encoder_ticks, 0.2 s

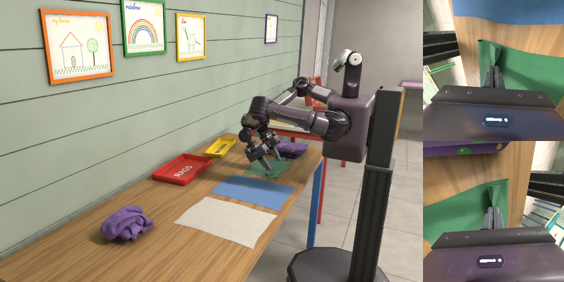R joints 107 14 -129 85 -66 58 67, 397 -74 811, -61 12 -78, -79 0 62, 2. L joints 104 17 -123 84 -74 53 63, 393 80 811, -61 -12 -78, 79 0 -62, 2. Torso joints 611. Base. Camera -196 1641 1486, 49 -82 -31, -86 -51 0
3270,2202,577,3013,1303,2704,2815,2,3229,2236,645,3008,1211,2653,2765,2,611,0,0,2048

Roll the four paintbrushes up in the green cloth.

3263,2188,565,2990,1299,2724,2801,0,3221,2217,629,2975,1204,2680,2744,0,611,0,0,2048
